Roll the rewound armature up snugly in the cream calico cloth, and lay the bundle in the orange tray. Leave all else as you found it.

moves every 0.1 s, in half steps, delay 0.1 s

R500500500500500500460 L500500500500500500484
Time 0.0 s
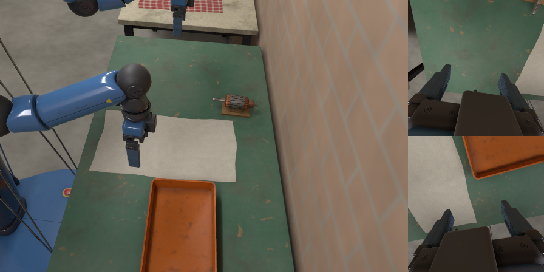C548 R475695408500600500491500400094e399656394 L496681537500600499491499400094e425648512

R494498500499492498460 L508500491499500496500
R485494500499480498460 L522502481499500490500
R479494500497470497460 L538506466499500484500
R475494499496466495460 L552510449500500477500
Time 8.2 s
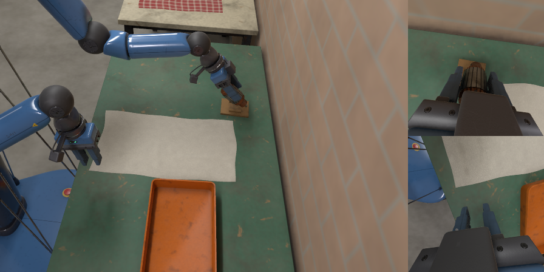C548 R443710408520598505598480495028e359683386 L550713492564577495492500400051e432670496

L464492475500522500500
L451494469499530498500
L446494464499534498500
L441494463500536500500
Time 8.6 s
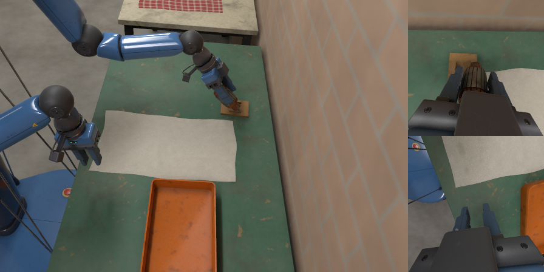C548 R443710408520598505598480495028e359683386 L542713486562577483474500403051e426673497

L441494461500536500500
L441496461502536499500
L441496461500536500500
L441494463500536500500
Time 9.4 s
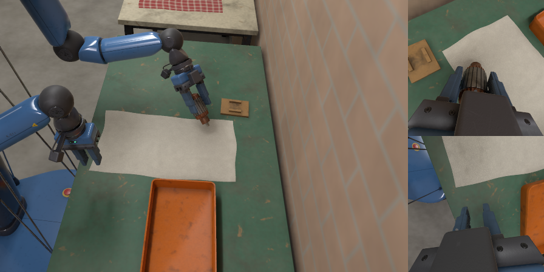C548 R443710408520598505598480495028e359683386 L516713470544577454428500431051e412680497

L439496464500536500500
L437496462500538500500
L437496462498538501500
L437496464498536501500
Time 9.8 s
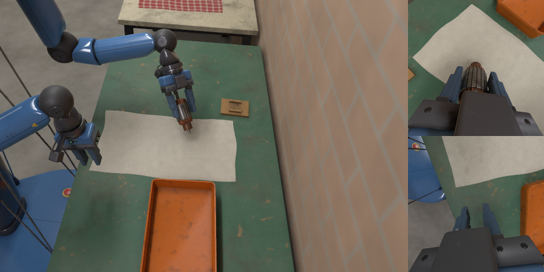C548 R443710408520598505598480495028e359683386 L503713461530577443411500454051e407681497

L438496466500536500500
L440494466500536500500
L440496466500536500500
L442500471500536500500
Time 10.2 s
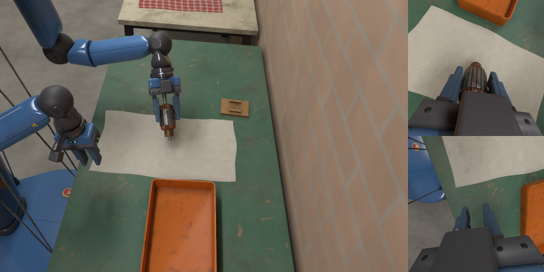C548 R443710408520598505598480495028e359683386 L490713454513577437402500480051e404682496

L447504474500534500500
L453514474500526500500
L458526477500518500500
L466540483
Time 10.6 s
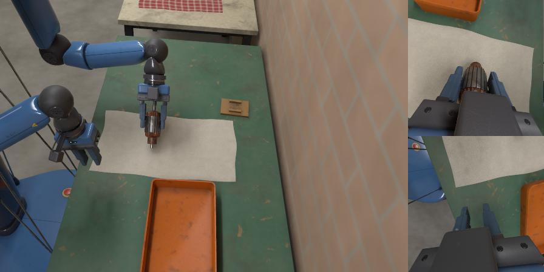C548 R443710408520598505598480495028e359683386 L479717447499577436400500502051e401683495

L476548490
L486542496
L495532497501500502517
L498522499
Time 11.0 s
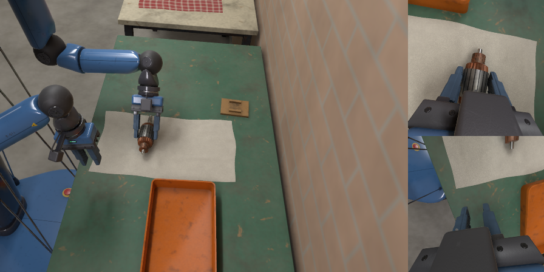C548 R443710408520598505598480495028e359683386 L475726445498576435400501504050e397683495

hold
hold
L502500499500500500500
L498498501
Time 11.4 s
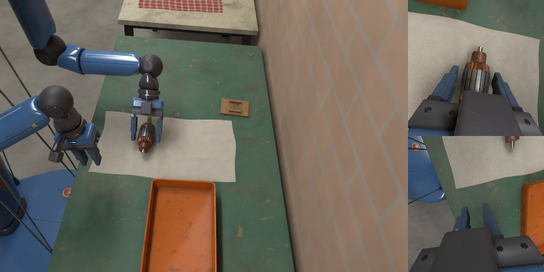C548 R443710408520598505598480495028e359683386 L475728445497577436400500504067e397683495

hold
hold
hold
hold
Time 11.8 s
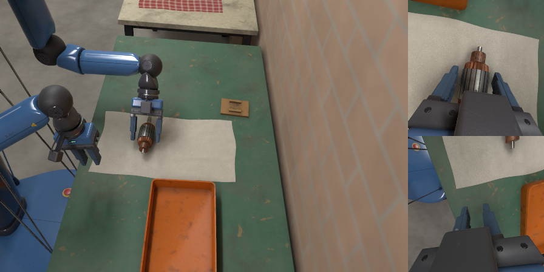C548 R442710408520598505598480495028e359683386 L475728445497577436400500504067e397683495

hold
hold
L501500502
L502502501
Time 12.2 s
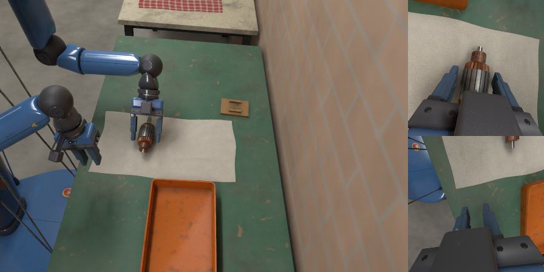C548 R443710408520598505598480495028e359683386 L475728445497577436400500504067e397683495

hold
hold
hold
R501504518 L500484513
R504508543499498502500 L500466527
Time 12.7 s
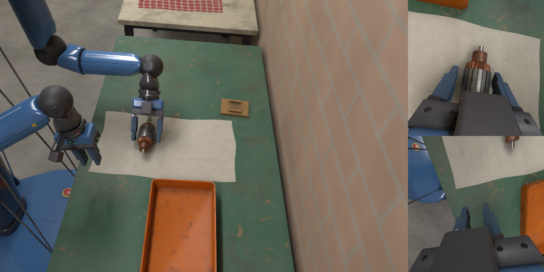C548 R443710408520598505598480495028e359683386 L475728445497577436400500504067e397683495

R507512567497498503500 L501448539
R508514583497500503500 L505438551
R509516593497500503500 L510450570501500496500
R510518597497500503500 L515472585501500489500
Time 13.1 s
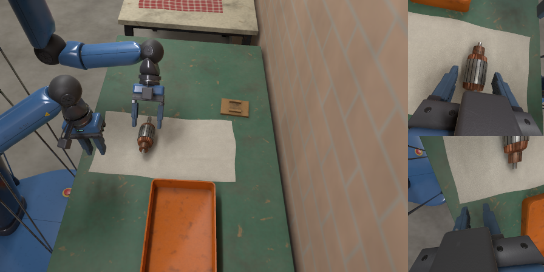C548 R444713422519598503598482496028e366684386 L475718454498577436400500504067e398683496

R507522596497500503500 L515484594500500487500
R504530591497500505500 L516486595501500489500
R496548566498500513500 L516486595501500489500
R488562537500500521500 L516488595502502487500
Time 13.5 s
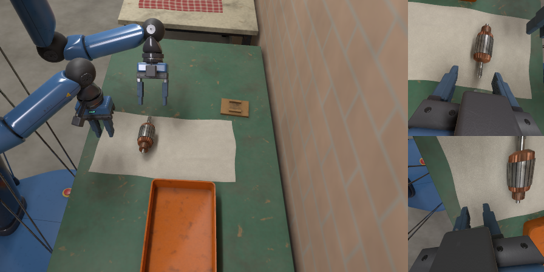C548 R446718443516599500599484496028e378684394 L479713474504577436400509504067e399683500

R484558515502500520500 L516488591503500489500
R487546504503500516500 L515488585501500489500
R492524500503500510500 L512490569502500491500
R498506499 L508492550502500493500
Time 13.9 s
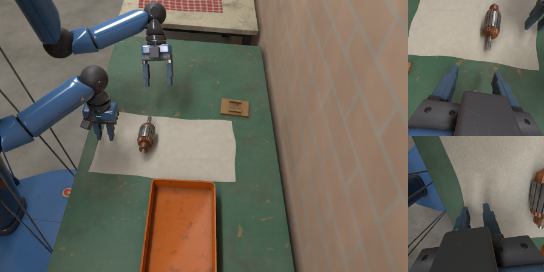C548 R443731448501600500600499496028e382684397 L482710494511576436402518504067e402682504

L503496526
L500498508
hold
hold
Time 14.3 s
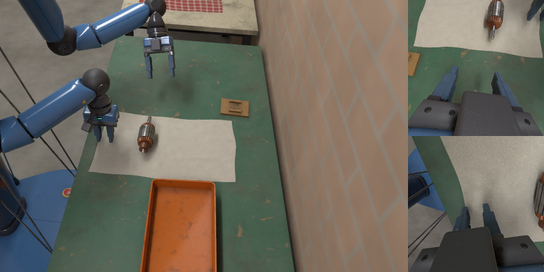C548 R442732448500600500600500496028e382684397 L483709501514576437402521504067e404682506

hold
hold
R498504507 L500500500
R495508518
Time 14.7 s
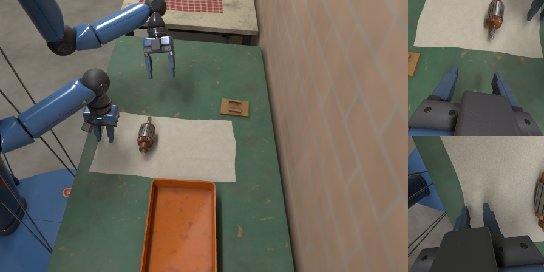C548 R442732448500600500600500496028e382684397 L483709501514577437402521504067e404682506

R495506518
R498504509
hold
hold
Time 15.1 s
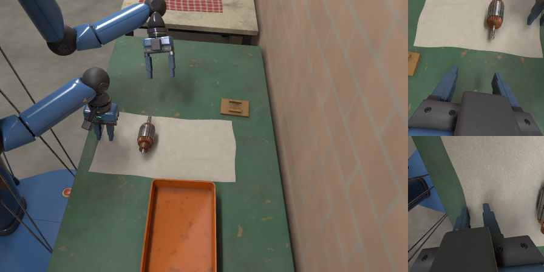C548 R442733451500600500600500496028e382684398 L483709501514577437402521504067e404682506

R500500500500500500493
R502502499
R506500500500500500486
R506500500
R506502500500500500486
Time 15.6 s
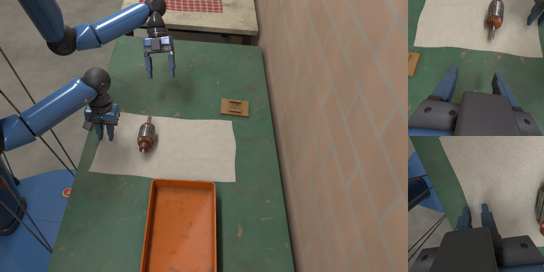C548 R443733451500600500600500496015e383684398 L483709501514577437402521504067e404682506

R506502498
R508502498500500500495
R508502500
R506504500
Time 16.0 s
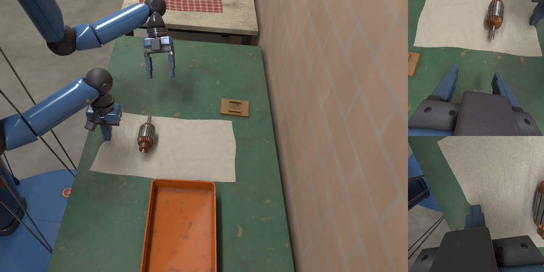C548 R444733451500600500600500496000e384683399 L483709501514577437402521504067e404682506

hold
hold
hold
R504492499500500500538
R508484498
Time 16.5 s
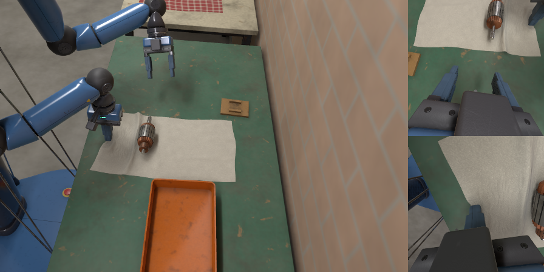C548 R444733451500600500600500496000e384683399 L483709501514577437402521504067e404682506

R516486497499500498500
R520494498
R515498500
R506500500500502500500
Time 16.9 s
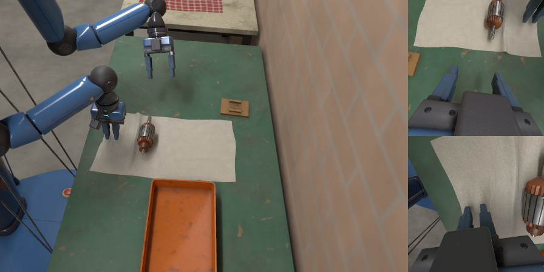C548 R448731450500600500600500496025e386683400 L483709501514577437402521504067e404682506

R500500500
hold
hold
hold
R496506499
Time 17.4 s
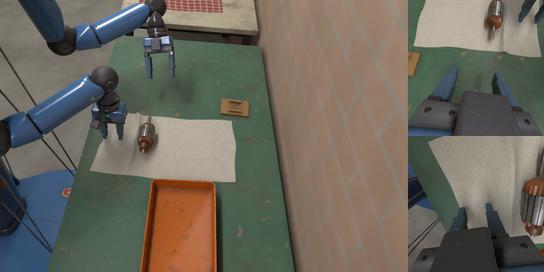C548 R448731450500600500600500495038e386683400 L483709501514577437402521504067e404682506

R489520499
R487522500
R494512500
hold
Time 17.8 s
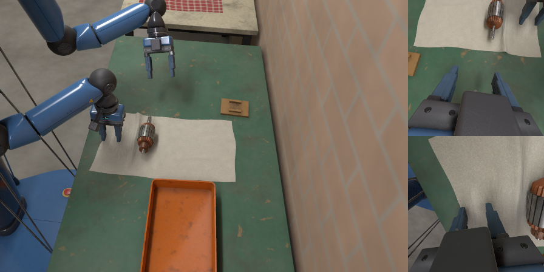C548 R447733450501600500600499495037e385683400 L483709501514577437402521504067e404681506

R498508499
R498506501498500501493
R502506499
R504506499499500498490
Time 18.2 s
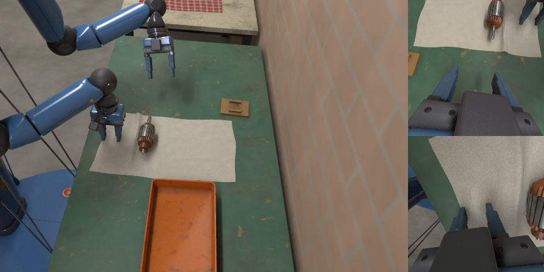C548 R447733450500600500600500495037e385683400 L483709501514577437402521504067e404682506

R506506498499500498490
R506504498500500500490
R508504500500500500493
R508506500499500498491
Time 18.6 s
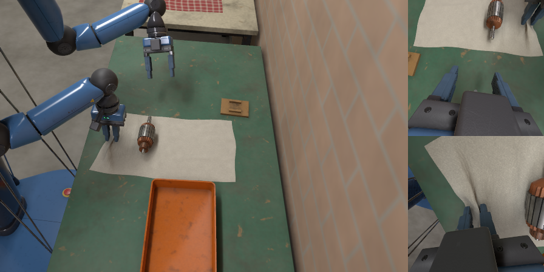C548 R448733450500600500600500495014e386683400 L483709501514577437402521504067e404682506

R508506498
R508506498500500500495
R508504498500500500495
R506506498
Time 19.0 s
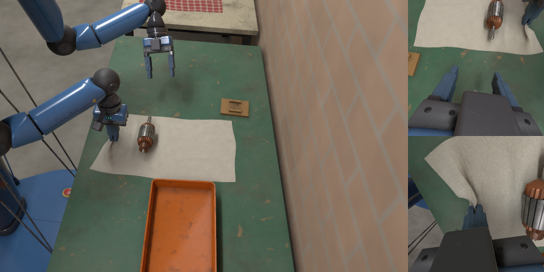C548 R449733450500600500600500496004e387683401 L483709501514577437402521504067e404682506

hold
hold
R501506498500500500490
hold
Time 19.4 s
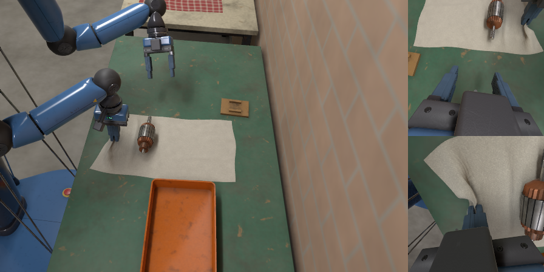C548 R450733450500600500600500496002e387683401 L483709501514577437402521504067e404682506

hold
hold
R506486498498500492500
R514462498497500484500
R530442497498500480500
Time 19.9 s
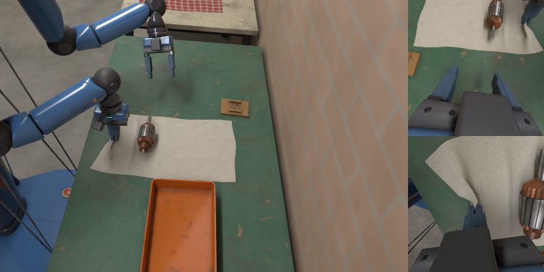C548 R450731450502600500600498496002e387683401 L483709501514577437402521504067e404682506

R548432499498500478500
R568446499497502484500
R582468497500502492500
R586486495
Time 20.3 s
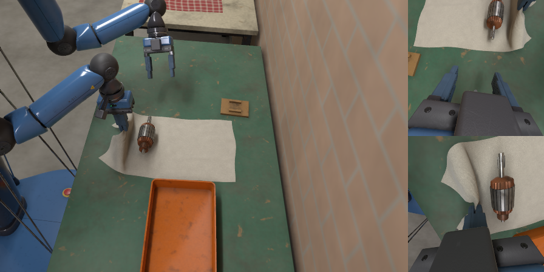C548 R460719450517599498599483496002e390682403 L483709501514577437402521504067e404682506

R584494496
R577500498
R570504498500498500500
R566510497
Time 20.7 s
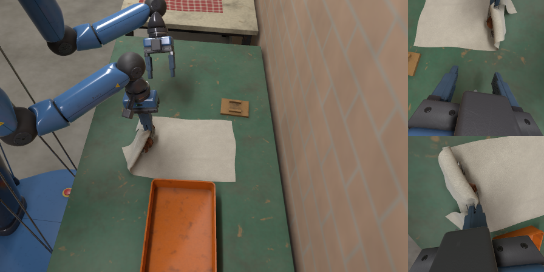C548 R479717449517599499598483495002e403678408 L484709501514577437402521504067e404682506

R563518496501500502500
R546530499501500510500
R527540500501500516500
R508544500501500518500
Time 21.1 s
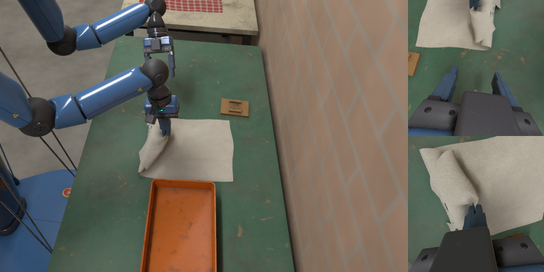C548 R492722448513599499599487496002e414672412 L483709501514577437402521504067e404682506

R492544500501500518500
R467530501499500511500
R444516502499500504500
R431512499
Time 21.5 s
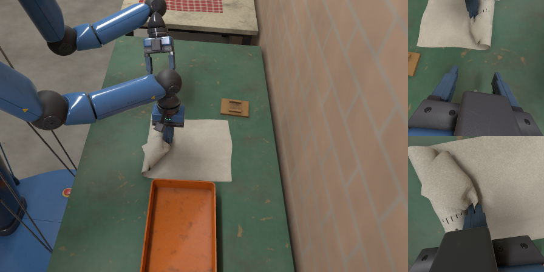C548 R492730449501600499600499496002e419669413 L484709501513577437402521504067e404681506

R429508500
R430504502
R432504503
R438504502
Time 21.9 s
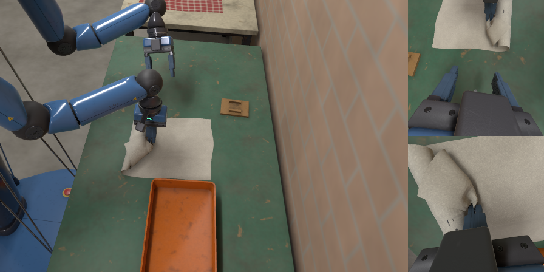C548 R477731449501600499600499496002e408675410 L483709501514577437402521504067e404682506

R446502499
R460502499
R475504501
R485504500
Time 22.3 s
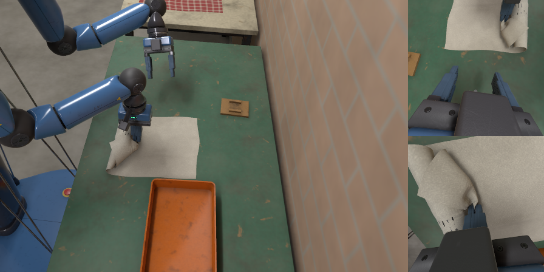C548 R467731450501600499600499496002e400679407 L483709501514577437402521504067e404682506

R491502498
R498498499
R502494499
R506490498
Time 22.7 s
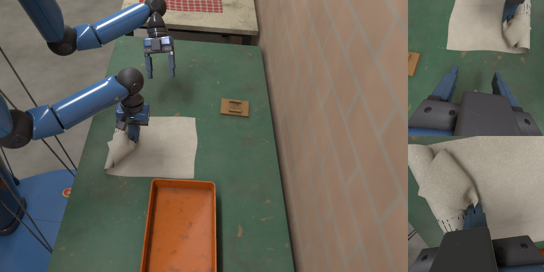C548 R466731450500600499600500496002e399679407 L484709501514577437402521504067e404682506

R510490497500502500512
R506494500
hold
R500498500
